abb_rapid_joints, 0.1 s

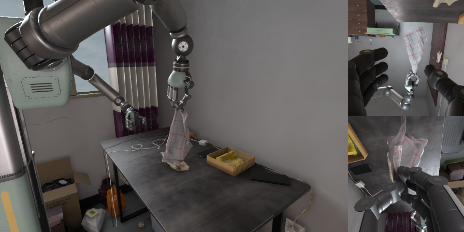R joints 117 50 -111 112 -70 21 -27, 506 -197 1113, 3 25 -97, -100 -1 -3, 0, tips 0 -10 145, 23 -3 145, 0 7 149, -23 -3 145. L joints 69 68 -116 92 -1 57 -47, 443 219 946, 1 -97 -25, 100 0 3, 55, tips 0 37 145, 23 -35 146, 0 -36 146, -23 -35 147. Torso joints 817. Base. Camera 151 -872 1255, 43 87 -23, 89 -45 -4
T_ROB_R: MoveAbsJ [116.9,50.1,-111.0,112.0,-69.5,21.1,-26.5], vmax, fine, tool0;
T_ROB_R: g_MoveTo 0.0;
T_ROB_R: Set_thumb [0.0,-9.8,145.1];
T_ROB_R: Set_index [23.0,-3.5,144.7];
T_ROB_R: Set_middle [0.0,6.8,149.0];
T_ROB_R: Set_ring [-23.0,-3.4,145.2];
T_ROB_L: MoveAbsJ [69.2,68.4,-116.1,92.5,-1.5,57.2,-47.3], vmax, fine, tool0;
T_ROB_L: g_MoveTo 55.3;
T_ROB_L: Set_thumb [0.0,37.5,144.7];
T_ROB_L: Set_index [23.0,-35.4,146.4];
T_ROB_L: Set_middle [0.0,-35.6,146.4];
T_ROB_L: Set_ring [-23.0,-35.5,146.7];
Set_torso [816.9];
Set_base [0.0,0.0,0.0];

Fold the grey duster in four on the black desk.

T_ROB_R: MoveAbsJ [116.9,48.2,-109.5,113.3,-68.5,22.5,-30.8], vmax, fine, tool0;
T_ROB_R: Set_thumb [0.0,-1.5,141.6];
T_ROB_R: Set_index [23.0,-3.4,144.7];
T_ROB_R: Set_middle [0.0,-3.6,144.9];
T_ROB_R: Set_ring [-23.0,-3.0,144.9];
T_ROB_L: MoveAbsJ [66.9,66.6,-114.2,91.0,0.8,58.8,-45.5], vmax, fine, tool0;
T_ROB_L: g_MoveTo 55.7;
T_ROB_L: Set_thumb [0.0,38.0,144.7];
T_ROB_L: Set_index [23.0,-35.0,146.5];
T_ROB_L: Set_middle [0.0,-35.2,146.5];
T_ROB_L: Set_ring [-23.0,-35.1,146.7];
Set_base [-0.2,0.0,0.0];
